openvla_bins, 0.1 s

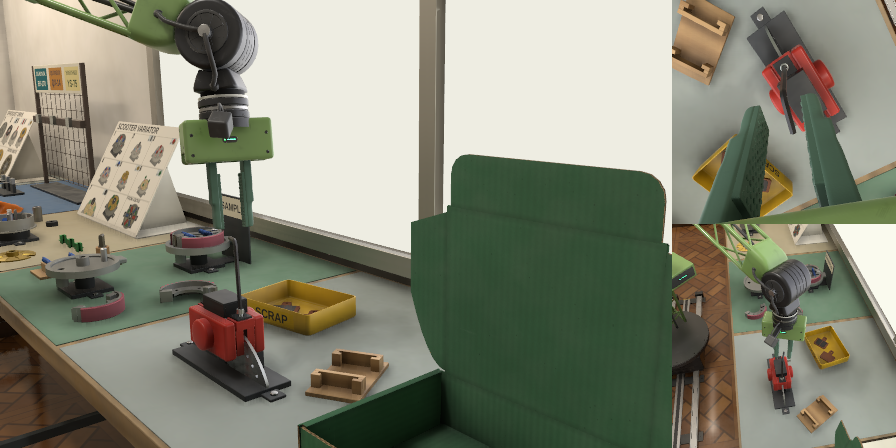R -131 7 895, 7 100 6, -94 9 -33, 26. Base. Camera 395, -2 -98 -21

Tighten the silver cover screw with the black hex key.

128 129 128 129 128 128 64 128 128 128
